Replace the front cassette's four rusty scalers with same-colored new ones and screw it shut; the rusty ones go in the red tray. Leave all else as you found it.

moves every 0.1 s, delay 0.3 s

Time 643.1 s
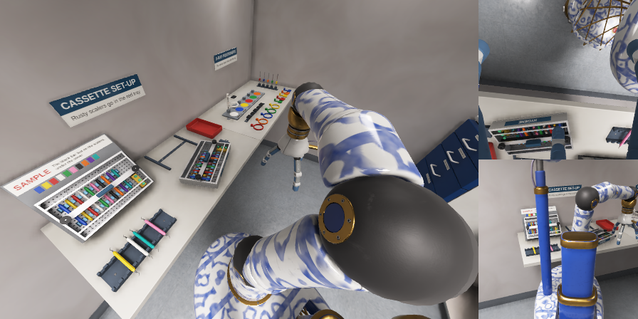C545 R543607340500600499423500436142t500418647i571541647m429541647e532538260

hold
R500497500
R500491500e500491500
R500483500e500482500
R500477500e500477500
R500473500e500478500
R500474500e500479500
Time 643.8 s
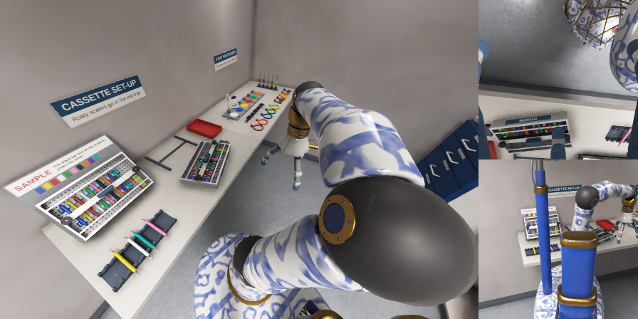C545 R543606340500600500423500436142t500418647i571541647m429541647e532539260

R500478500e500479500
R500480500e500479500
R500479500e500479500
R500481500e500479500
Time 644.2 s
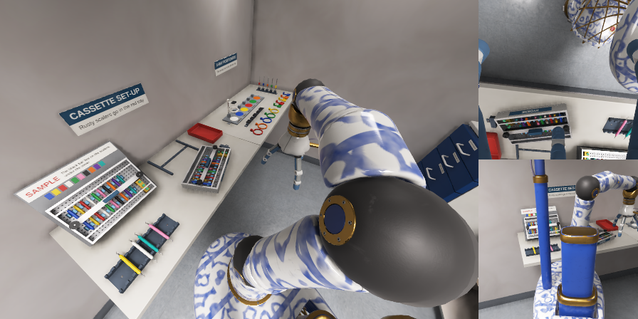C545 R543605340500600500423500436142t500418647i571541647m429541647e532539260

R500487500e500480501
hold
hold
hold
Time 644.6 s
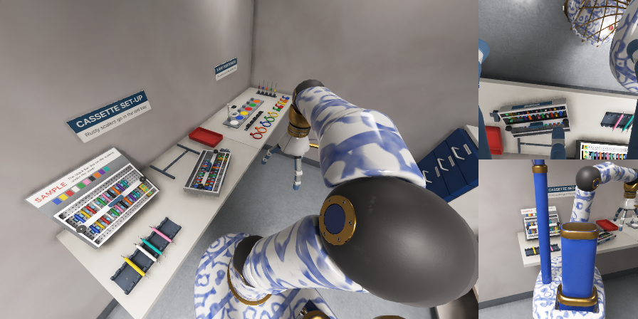C545 R543606340500600500423500436142t500418647i571541647m429541647e532539260

hold
hold
B500499501
B502494504
B505485509
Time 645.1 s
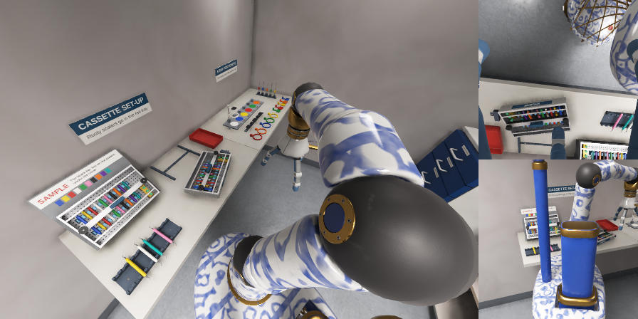C545 R543607340500600499423500436142t500418647i571541647m429541647e532538260

B508476515
R501500502 B511467522
B514459527
B516451531
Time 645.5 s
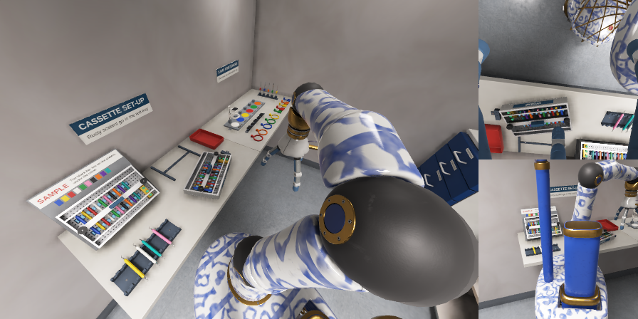C545 R543607340500600500423500436142t500418647i571541647m429541647e532538259

B518445535
B520441538
B522438541
B522436542
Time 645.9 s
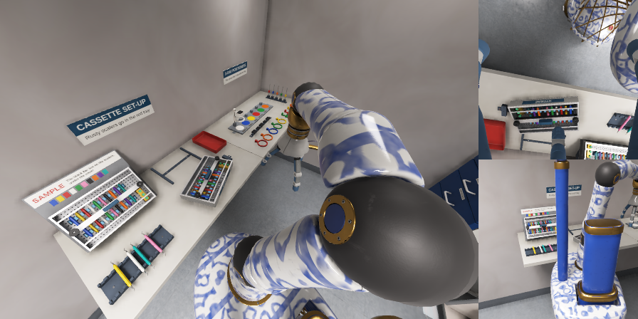C545 R543607340500600500423500436142t500418647i571541647m429541647e530538258

B522436542
B522437541
B522439540
B520443537
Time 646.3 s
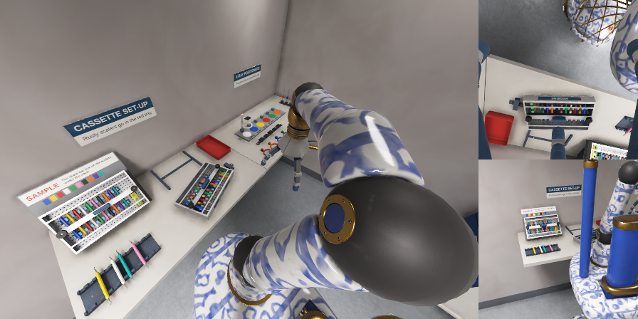C545 R543607340500600499423500436142t500418647i571541647m429541647e530538257

B518448534
B515455529
B512462524
B509470519
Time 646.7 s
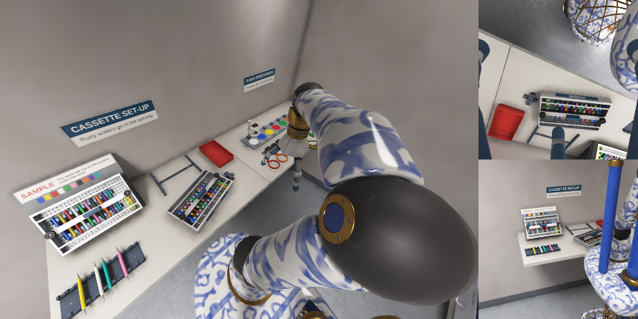C545 R543607340500600499423500436142t500418647i571541647m429541647e530538257

B507479514
B504489508
hold
hold
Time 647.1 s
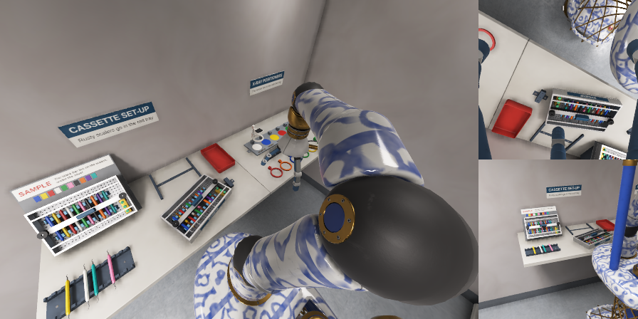C545 R543607340500600499423500436142t500418647i571541647m429541647e531538259

hold
hold
R499500500t500503500i498499500m502499500
R497501499t500508500i493496500m507496500
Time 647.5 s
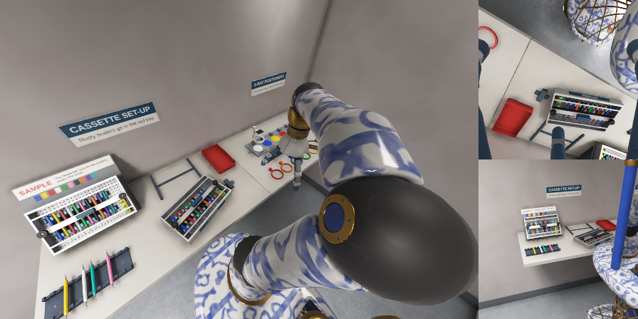C545 R543607340500600500423500436142t500418647i571541647m429541647e532538261

Rt500512500i490494500m510494500
Rt500510500i491495500m509495500
Rt500508500i491495500m509495500
Rt500506500i491495500m509495500
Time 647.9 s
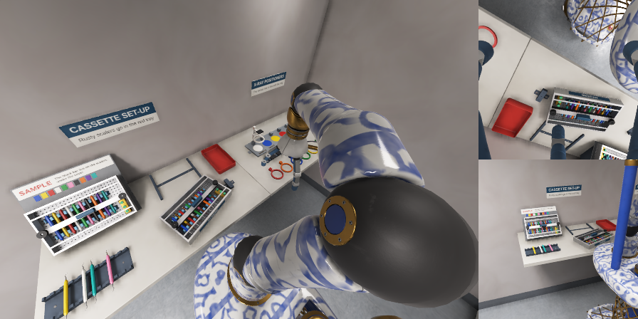C545 R542607340500600499423500436136t500424647i566538647m434538647e532538260

Rt500505500i491495500m509495500
Rt500506500i491495500m509495500
R498500501500502500500t500507500i491495500m509495500
R496501503500504500500t500507500i491495500m509494500
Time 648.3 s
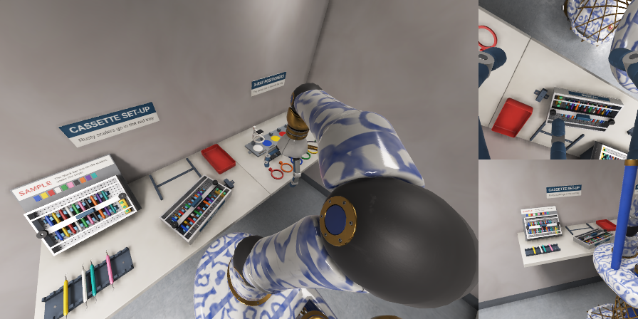C545 R542607340500600500423500436111t500435647i554531647m446531647e532538260

R493501505500507500500t500508500i490494500m509494500
R490502506500509500500t500508500i490494500m510494500e499499504
R487502508501512500500t500508500i490494500m510494500e500499505
R484503509501514500500t500508500i489494500m511494500e498499506
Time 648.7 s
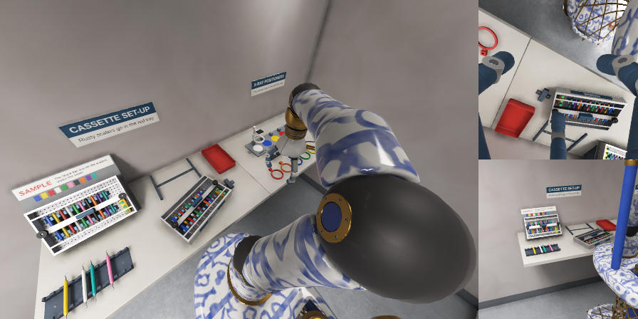C545 R541608341500600499420500439090t500443647i544525647m456525647e532537261

R481504510501517500500t500510500i489494500m511494500e495498508
R478505510501520500500t500512499i495497499m506497499e494498509
R476506511501522500500t500512499i495497499m506497499e493497510
R473507511501524500500t500512500i496498500e493497511
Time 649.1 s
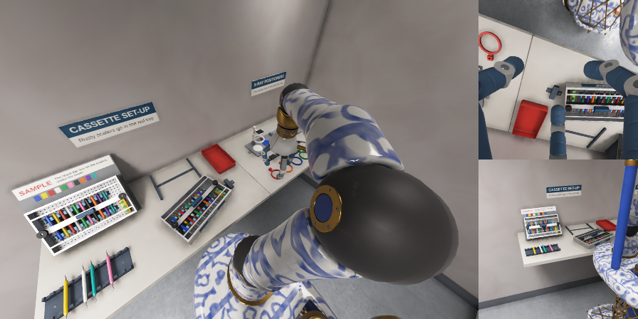C545 R535609344501600500411501455064t500453647i532518647m468518647e531537263

R470507511501526501500t500504499i492495498m508495498e492498512
R468508511501528501500t500500501i500499500m500500501e490498512
R466509510501530501500t500503500i501500500m500500501e489498512
R463511509501532501500t500512497i488494496m511494496e488498512
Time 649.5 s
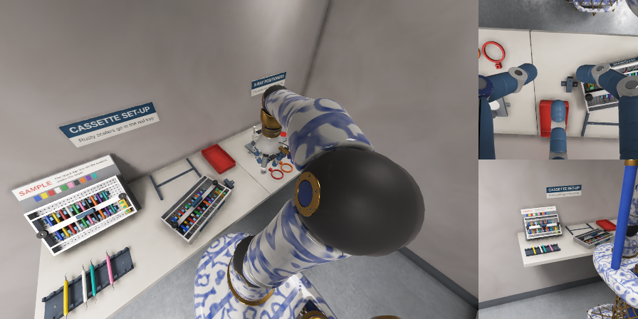C545 R525611349501600501401502487044t500468647i525515647m475514646e528536267

R461512507501533501500t500501500i500501501m499500500e487498511
R459512505502534502500t500500501e487498511
R458513503502536502500m494504502e486498510
R458515500501537503500e484499510
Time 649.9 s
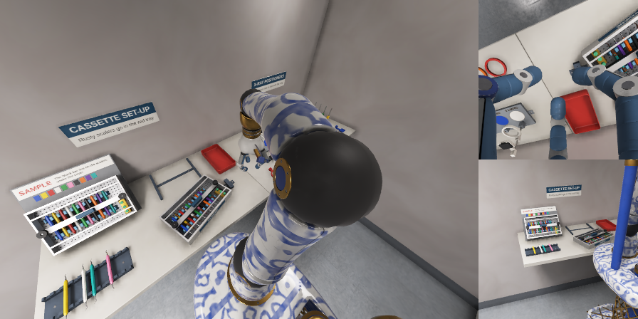C545 R510616353502600502405501531030t500475645i519511645m481511645e523535273

R457516498500538503500e483500510
R457516496500539503500i501500500
R457517494501539502500
R458518491500539502500
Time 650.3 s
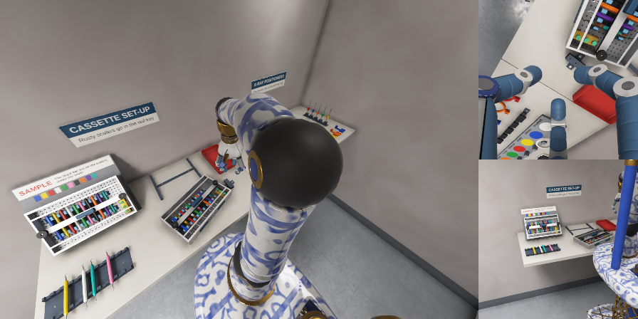C545 R492622354501600503433499574039t500472647i523514647m476514646e516534278

R458518488500539503500
R459519486500540503500
R462519484500539503500
R464519483499538503500
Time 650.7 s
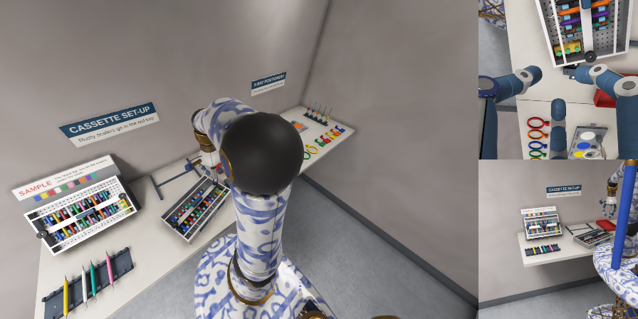C545 R474629351501600503483497599040t500472647i524514647m476514647e508534282

R466519482499538502500
R467519480499537502500
R470518480499535502500
R473518479499534502500
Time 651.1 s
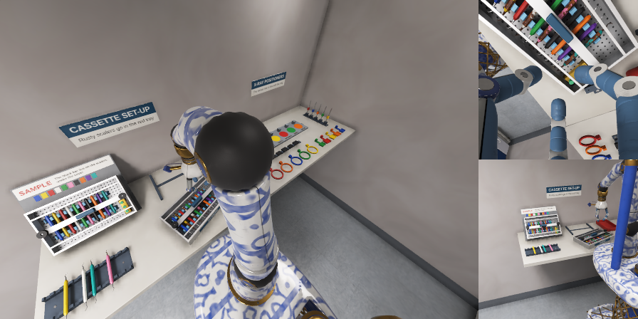C545 R458637344500600502538498592040t500472647i524514647m476514647e500535284

R476518479499533501500
R478516479499531501500
R481515480499529501500
R483514481500527501500
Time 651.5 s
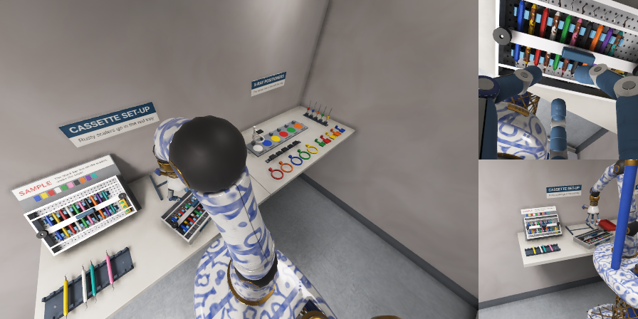C545 R446645336500600501579499562040t500472647i524514647m476514647e492537284

R485513482500525500500
R487512483499522500500
R489511485499519501500
R491510487499517501500
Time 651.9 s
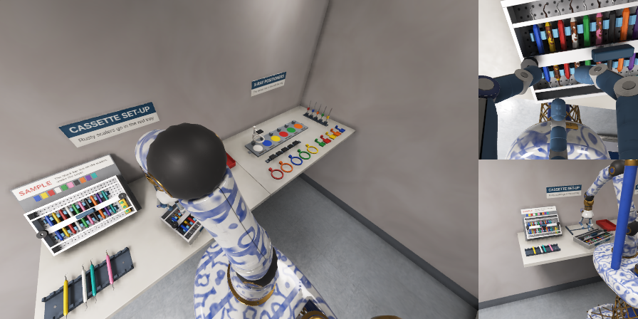C545 R438652327500600501597500525040t500472647i524514647m476514647e485539283

R493508489500514500500
R495506491500511500500
R496504494500508500500e498501501
R498502496499506500500
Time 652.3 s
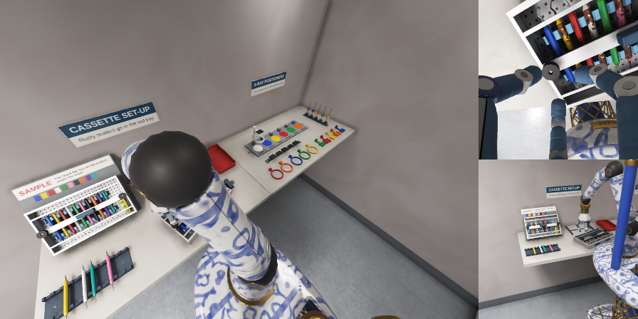C545 R434656321500600500600500498040t500472647i524514647m476514647e480540281

R499501498
hold
hold
hold
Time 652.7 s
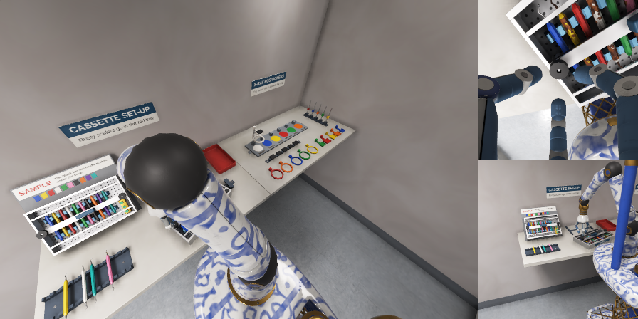C545 R432658319500600500599499487040t500472647i524514647m476514647e479541281

R501508499
R502516498501500501500
R502518498
R503516498
R502514499
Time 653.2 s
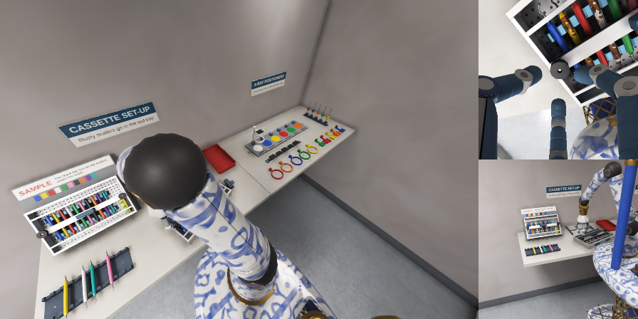C545 R432659318500600500599500487040t500472647i524514647m476514647e478541281

R500512499
R500510500
R501509500
hold
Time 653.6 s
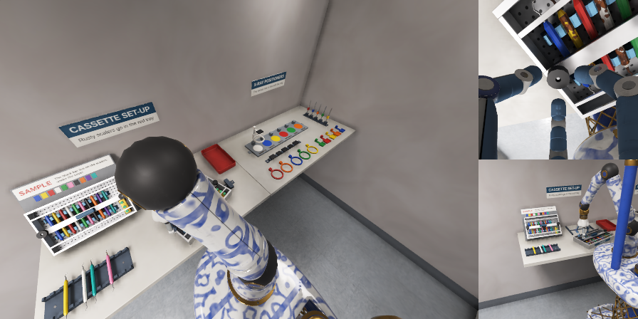C545 R433666318500600500599500487040t500472647i524514647m476514647e474543282

R500502500
hold
Rt500506500i495497500m504497500
hold
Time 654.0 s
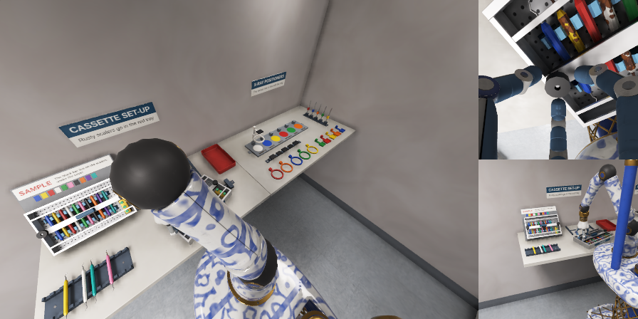C545 R433670318500600500599500487040t500472647i524514647m476514647e472544283

Rt500506500i495497500m504497500
Rt500506500i495497500m504498500
Rt500506500i495497500m504498500
Rt500501500i495497500m504498500
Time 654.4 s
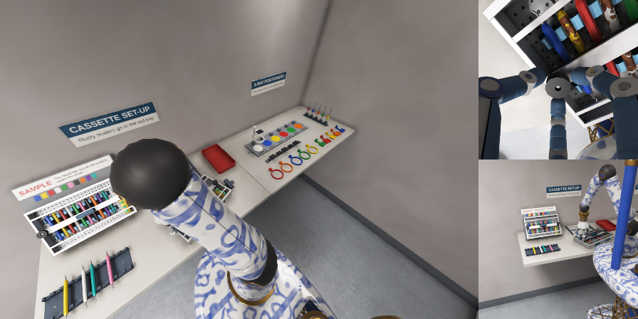C545 R433670318500600500599501487031t500477647i520512647m479512647e472544283

Rt500504498i495497498m504498499
Rt500511495i487493493m512493494
Rt500518491i480488487m519489488
Rt500519490i478487486m521488487
Rt500513494i485490491m515492492
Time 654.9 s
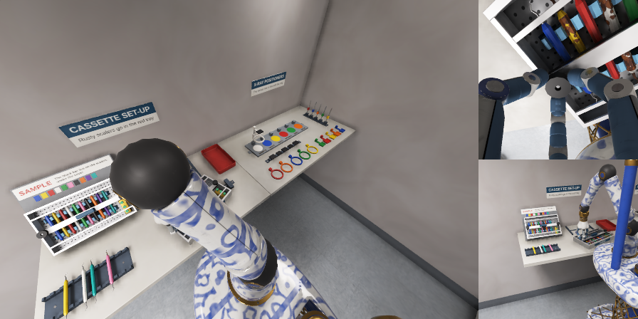C545 R433670318499600500599501487024t500480647i517510648m482510647e472544283

hold
hold
hold
hold
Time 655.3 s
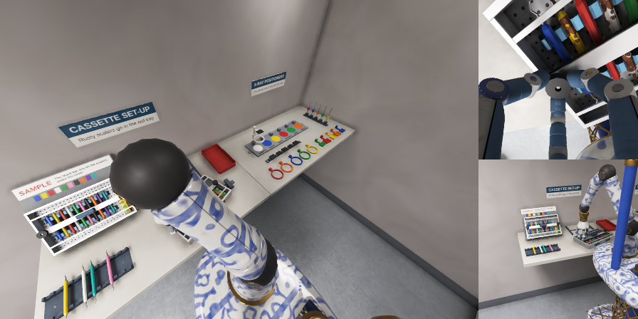C545 R433670318500600500599501487022t500481647i516510647m483510646e472545283

R500498500
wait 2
R500499500500476500500
R500499499500453500500
R500498500500443499500t500514494i484489491m515491492
R500499500501442499500t500515493i482488489m517490490
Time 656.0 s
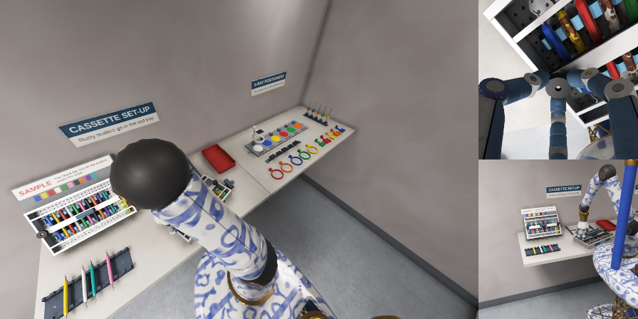C545 R433670318500600500599500490022t500481647i516510647m483510646e472544283

R500499500501442500500t500517492i479487487m519488489
R500498500500441500500t500518491i479487486m520488488
R500499500500441499500
R500499499500442499500
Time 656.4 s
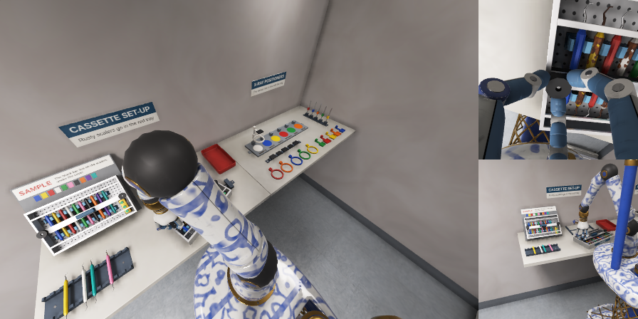C545 R433670318500600501575500566022t500482647i516509647m483510646e474544287

R500498499500442500500
R500498500500442500500
R500499500500442500500
R500499499500442500500
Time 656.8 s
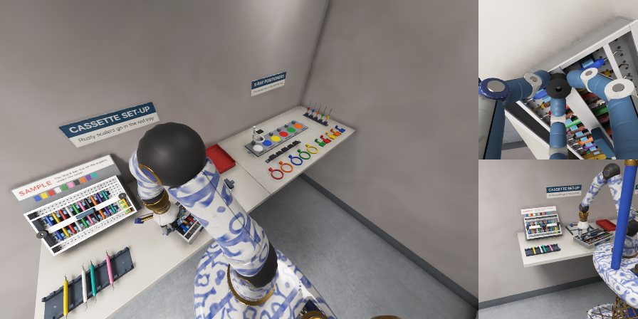C545 R433670317500600501501499600022t500482646i516510646m483510646e476544291

R500498499500441500500
R500499499501441500500
R500499499501442500500
R500498499500442499500
